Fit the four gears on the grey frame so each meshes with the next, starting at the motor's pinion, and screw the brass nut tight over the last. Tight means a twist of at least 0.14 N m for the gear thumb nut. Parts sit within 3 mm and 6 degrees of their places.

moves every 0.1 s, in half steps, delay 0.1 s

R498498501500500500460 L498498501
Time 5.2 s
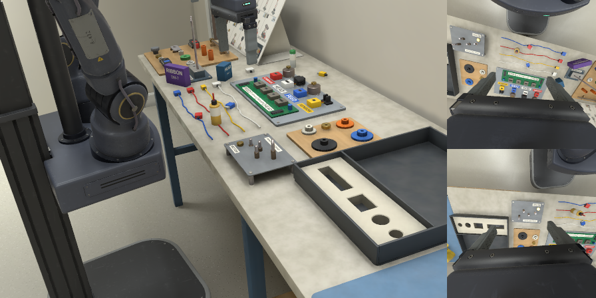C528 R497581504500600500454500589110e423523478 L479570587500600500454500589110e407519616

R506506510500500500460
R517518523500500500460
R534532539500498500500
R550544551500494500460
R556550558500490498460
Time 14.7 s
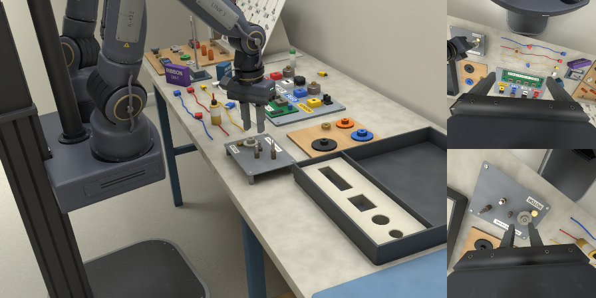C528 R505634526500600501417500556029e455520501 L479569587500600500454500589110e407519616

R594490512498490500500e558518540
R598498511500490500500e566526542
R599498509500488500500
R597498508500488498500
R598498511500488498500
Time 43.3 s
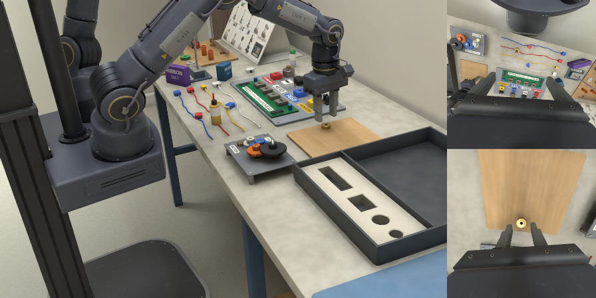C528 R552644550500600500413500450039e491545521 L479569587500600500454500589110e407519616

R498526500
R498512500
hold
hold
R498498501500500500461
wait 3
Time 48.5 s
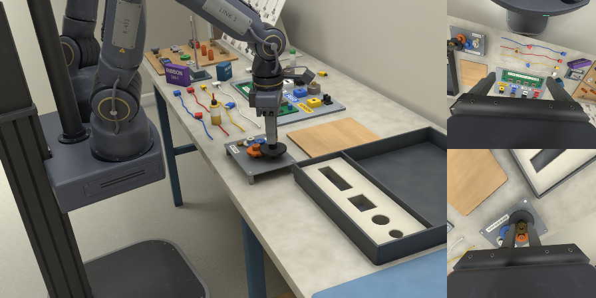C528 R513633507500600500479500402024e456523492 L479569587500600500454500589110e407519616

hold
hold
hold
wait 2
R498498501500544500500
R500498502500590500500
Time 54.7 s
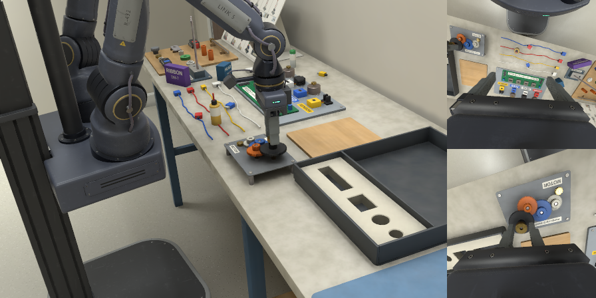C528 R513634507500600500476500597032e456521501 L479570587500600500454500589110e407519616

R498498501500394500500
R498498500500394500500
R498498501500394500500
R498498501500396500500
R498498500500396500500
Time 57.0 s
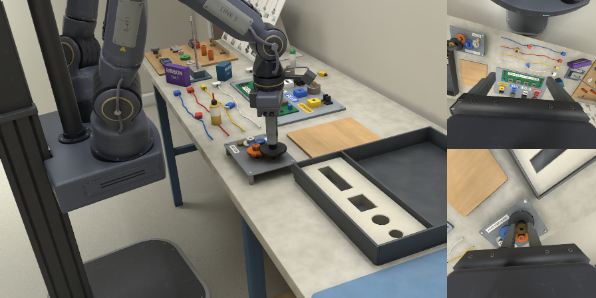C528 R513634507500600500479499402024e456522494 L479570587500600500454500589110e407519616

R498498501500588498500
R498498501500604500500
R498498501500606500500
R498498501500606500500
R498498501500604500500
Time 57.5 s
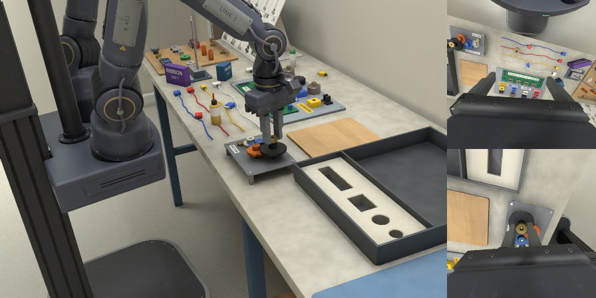C528 R513634507500600500414500450024e456522496 L479570587500600500454500589110e407519616

R498498501500606500500e500498516
R500498502500606498500
R500498502500606500500
R500498502500604500500
R500498502499604498500
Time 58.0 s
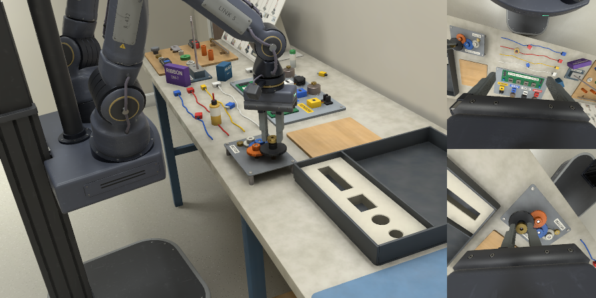C528 R513634507499600500411499546024e456522499 L479569587500600500454500589110e407519616

R500498502500606498500
R500498502500606498500
R500498500500602500500
R500498500500576500500
R500498500499550498500
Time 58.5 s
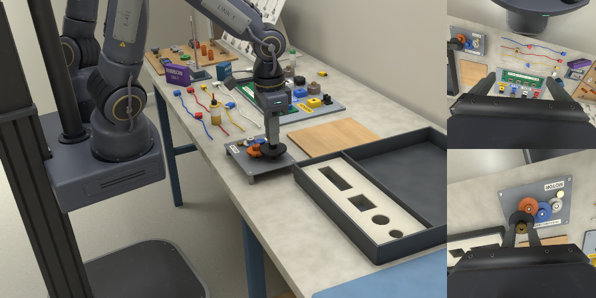C528 R513634507499600500486500599024e457521502 L479570587500600500454500589110e407519616

R500498500499538498500
R500498500500534500500
R500498500500534500500
R500498500499540498500
R500498500499564498500
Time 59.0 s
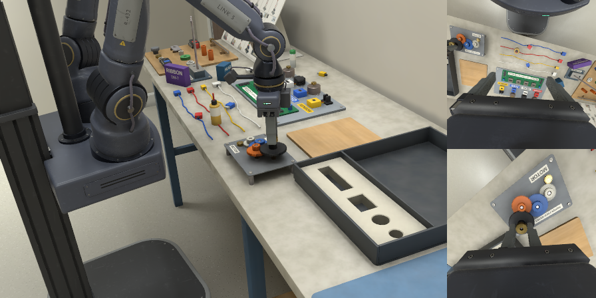C528 R513634507499600500523500597024e457521503 L479570587500600500454500589110e407519616

R500498500500590500500
R500498500500602500500e504496526
R500498500498604500500
R500498500498608500500
R500498500499606498500
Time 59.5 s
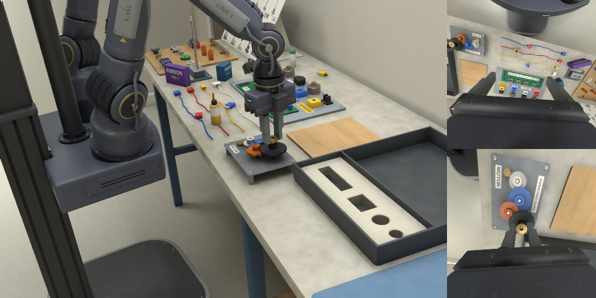C528 R513634507499600500590500544024e457520508 L479570587500600500454500589110e407519616

R500498500498604500500
R500498500500606500500
R498498500500608498500
R498498500498606500500
R498500500498606500500
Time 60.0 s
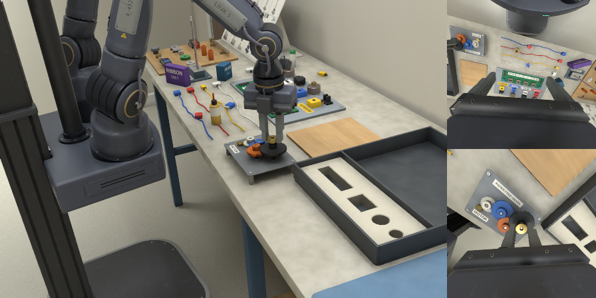C528 R513634507500600500586500448024e458520516 L479570587500600500454500589110e407519616

R498500500498606500500
R498500500498606500500
R498500500498604500500
R498500500498604500500e515522575
R498500500498596500510e521538602
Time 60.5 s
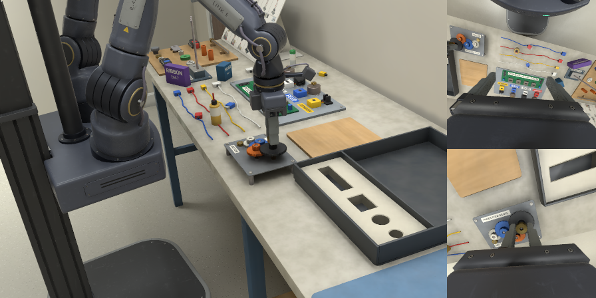C528 R513634507500600500503500400024e460522531 L479570587500600500454500589110e407519616

R498500500498562500508e518534580
hold
hold
R498498500500492500500e501504506
R498498501500454500500e500500502
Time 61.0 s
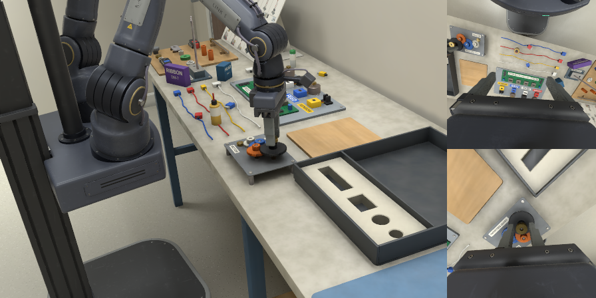C528 R513634507500600500466500406032e463528544 L479570587500600500454500589110e407519616

R498498501500414500500
R496500499500398500500
R496500499500394500500e485474431
R498498500500394500500
R500496500500394500500
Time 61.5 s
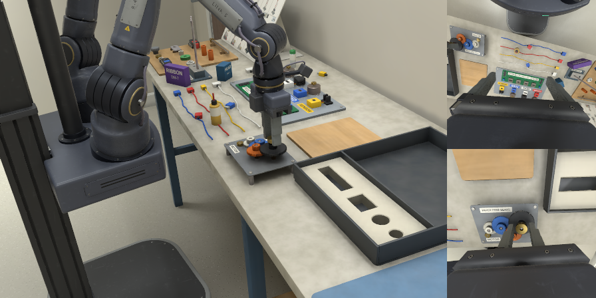C528 R513634507500600500547500412032e461524535 L479570587500600500454500589110e407519616

R498498501500396500500
R498498501500396500500
R498498500500396500500
R498498500500396500500
R498498501500398500500
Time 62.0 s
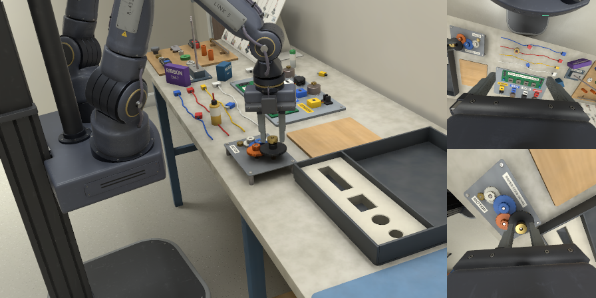C528 R513634507500600500600500493032e458520519 L479570587500600500454500589110e407519616

R498498501500398500500
R498498500500394500500
R498498500500396500500
R498498501500396500500
R496498501500396502500
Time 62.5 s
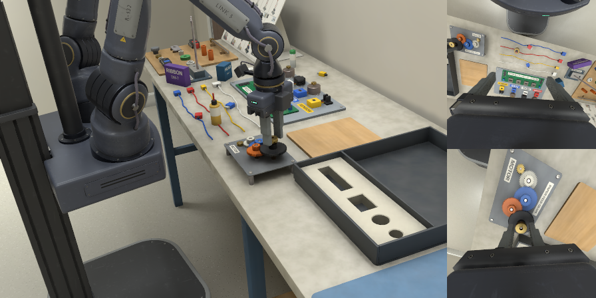C528 R513634507500600500561500579032e457520509 L479570587500600500454500589110e407519616

R496498501500394502500
R498498500500396500500
R498498500500394500500
R498498501500394500500
R498498501500398500500
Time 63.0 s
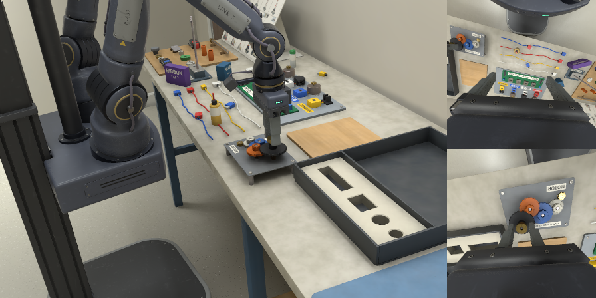C528 R513634507500600499466500594032e457521503 L479570587500600500454500589110e407519616

R498498501500394500500
R498498500500394500500
R498500500500396500500
R498498501500394500500
R498498501500394500500
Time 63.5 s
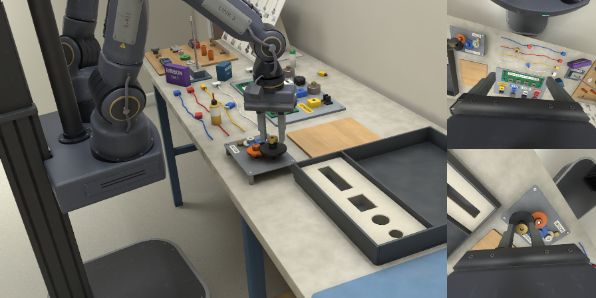C528 R513634507500600500402500521032e457521499 L479570587500600500454500589110e407519616

R498498500500396500500
R498498500500394500500
R498498501500396500500
R498498501500392500500
R498498501500394500500
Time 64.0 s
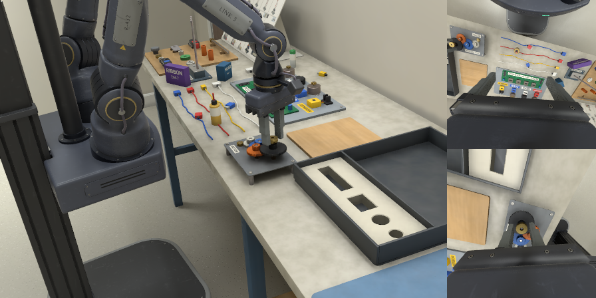C528 R513634507500600500429500429032e456522496 L479570587500600500454500589110e407519616

R498498500500402500500
R498498500500440500500
hold
hold
R498498501500500500468
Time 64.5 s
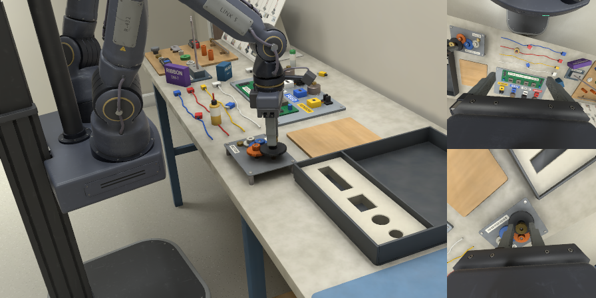C528 R513634507500600500479500402032e456522495 L479570587500600500454500589110e407519616

hold
hold
hold
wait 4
R498498501500546500500
R498498501500590498500
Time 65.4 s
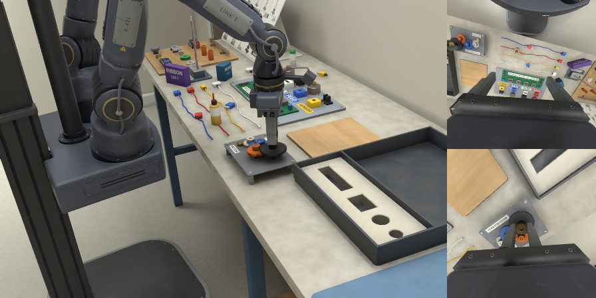C528 R513634507500600500479500402024e456522495 L479570587500600500454500589110e407519616

R498500501500602498500
R498500501500606500500e503496515
R498500501500606500500
R498500501500604500500
R498500501500608500500
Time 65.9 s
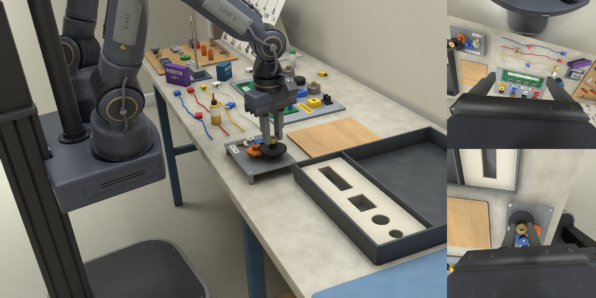C528 R513634507500600500409500458024e457522498 L479569587500600500454500589110e407519616

R500500502500606500500
R500500502500606500500
R500500502500608500500
R500500502500604500500
R500500502498606500500
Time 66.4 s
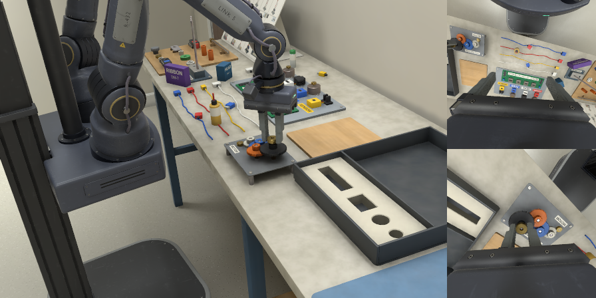C528 R513634507500600500416500554024e457521500 L479570587500600500454500589110e407519616

R500500502499604498500
R500500502500604498500e501496521
R500500500500606498500
R500500500500606498500
R500500500500606498500
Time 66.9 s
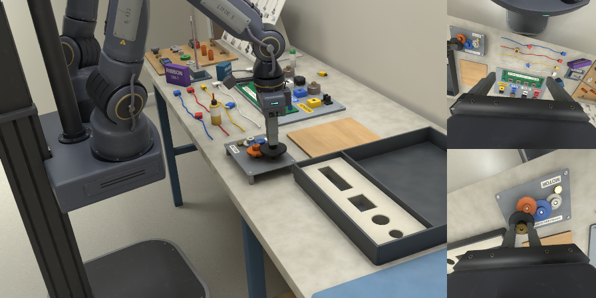C528 R513634507499600500500500600024e457520505 L479570587500600500454500589110e407519616

R500500500498604500500
R500500500498604500500
R500500500499604498500
R500500500499606498500
R500500500500608500500
